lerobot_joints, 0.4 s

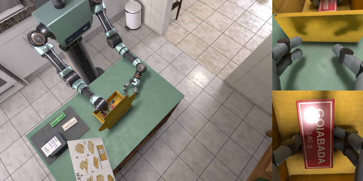R joints 35 3 67 9 -102 2, 598 -231 23, 0 12 -99, 100 -2 0, 50, tips 0 -34 145, 12 33 146, -12 33 146. L joints 34 -8 53 52 -77 -7, 614 -37 45, 12 -85 -52, -99 -4 -16, 50, tips 0 34 146, 12 -33 146, -12 -34 147. Torso joints 795. Base. Camera 1003 -370 1251, -27 30 -91, 76 65 -1
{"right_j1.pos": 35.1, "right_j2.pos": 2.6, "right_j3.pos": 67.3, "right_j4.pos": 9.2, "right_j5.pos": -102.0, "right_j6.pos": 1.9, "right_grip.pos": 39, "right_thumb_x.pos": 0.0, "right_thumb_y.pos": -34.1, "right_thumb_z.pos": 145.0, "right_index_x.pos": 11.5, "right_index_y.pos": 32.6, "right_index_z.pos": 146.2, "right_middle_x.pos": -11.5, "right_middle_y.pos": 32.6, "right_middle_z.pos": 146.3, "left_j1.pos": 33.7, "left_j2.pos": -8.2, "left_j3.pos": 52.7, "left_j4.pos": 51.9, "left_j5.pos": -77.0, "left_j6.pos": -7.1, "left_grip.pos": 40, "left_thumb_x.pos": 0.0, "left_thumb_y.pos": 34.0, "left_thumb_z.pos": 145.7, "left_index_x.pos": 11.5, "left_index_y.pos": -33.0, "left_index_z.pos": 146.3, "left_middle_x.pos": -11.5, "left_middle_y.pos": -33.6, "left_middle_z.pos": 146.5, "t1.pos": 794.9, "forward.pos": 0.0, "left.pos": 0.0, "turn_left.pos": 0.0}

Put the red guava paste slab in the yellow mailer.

{"right_j1.pos": 35.2, "right_j2.pos": 2.7, "right_j3.pos": 67.1, "right_j4.pos": 9.3, "right_j5.pos": -101.9, "right_j6.pos": 1.8, "right_grip.pos": 42, "right_thumb_x.pos": 0.0, "right_thumb_y.pos": -36.6, "right_thumb_z.pos": 145.0, "right_index_x.pos": 11.5, "right_index_y.pos": 35.3, "right_index_z.pos": 146.2, "right_middle_x.pos": -11.5, "right_middle_y.pos": 35.3, "right_middle_z.pos": 146.3, "left_j1.pos": 33.7, "left_j2.pos": -8.2, "left_j3.pos": 52.7, "left_j4.pos": 51.9, "left_j5.pos": -77.0, "left_j6.pos": -7.1, "left_grip.pos": 40, "left_thumb_x.pos": 0.0, "left_thumb_y.pos": 33.9, "left_thumb_z.pos": 146.1, "left_index_x.pos": 11.5, "left_index_y.pos": -32.8, "left_index_z.pos": 146.3, "left_middle_x.pos": -11.5, "left_middle_y.pos": -33.9, "left_middle_z.pos": 146.6, "t1.pos": 795.0, "forward.pos": 0.0, "left.pos": -0.1, "turn_left.pos": 0.0}
